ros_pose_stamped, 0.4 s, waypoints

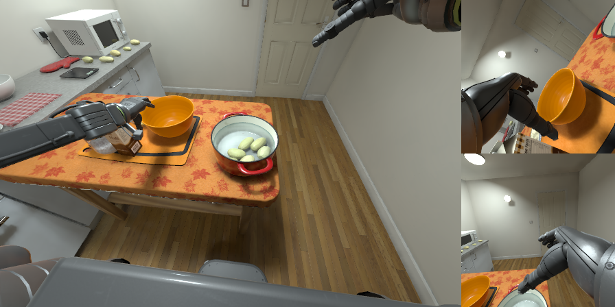R 445 -106 503, 50 65 -57, 86 -36 35, 81, tips 13 -10 103, 18 89 104, 3 90 105, -11 90 102, -24 88 86. L 532 348 215, 45 20 -87, -89 16 -42, 81, tips 13 10 103, 18 -89 104, 3 -89 105, -10 -89 102, -23 -87 86. Camera 129 9 550, 63 7 -77, 11 -99 0
right_pose: {position: {x: 0.4451, y: -0.1063, z: 0.5032}, orientation: {x: -0.691, y: -0.557, z: -0.449, w: 0.106}}
right_gripper: {position: 0.0806}
right_thumb: {thumb_x: 0.0125, thumb_y: -0.0103, thumb_z: 0.1033}
right_index: {index_x: 0.0178, index_y: 0.0890, index_z: 0.1043}
right_middle: {middle_x: 0.0033, middle_y: 0.0896, middle_z: 0.1053}
right_ring: {ring_x: -0.0106, ring_y: 0.0899, ring_z: 0.1022}
right_little: {little_x: -0.0236, little_y: 0.0878, little_z: 0.0858}
left_pose: {position: {x: 0.5323, y: 0.3482, z: 0.2152}, orientation: {x: -0.642, y: 0.723, z: -0.076, w: 0.242}}
left_gripper: {position: 0.0806}
left_thumb: {thumb_x: 0.0126, thumb_y: 0.0099, thumb_z: 0.1034}
left_index: {index_x: 0.0178, index_y: -0.0892, index_z: 0.1041}
left_middle: {middle_x: 0.0029, middle_y: -0.0892, middle_z: 0.1055}
left_ring: {ring_x: -0.0104, ring_y: -0.0887, ring_z: 0.1019}
left_little: {little_x: -0.0231, little_y: -0.0868, little_z: 0.0863}

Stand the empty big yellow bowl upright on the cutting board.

right_pose: {position: {x: 0.4450, y: -0.1063, z: 0.5032}, orientation: {x: -0.691, y: -0.556, z: -0.450, w: 0.106}}
left_pose: {position: {x: 0.4982, y: 0.3348, z: 0.2354}, orientation: {x: -0.642, y: 0.724, z: -0.074, w: 0.240}}
left_thumb: {thumb_x: 0.0126, thumb_y: 0.0101, thumb_z: 0.1037}
left_index: {index_x: 0.0177, index_y: -0.0894, index_z: 0.1044}
left_middle: {middle_x: 0.0030, middle_y: -0.0895, middle_z: 0.1054}
left_ring: {ring_x: -0.0103, ring_y: -0.0901, ring_z: 0.1023}
left_little: {little_x: -0.0233, little_y: -0.0872, little_z: 0.0856}
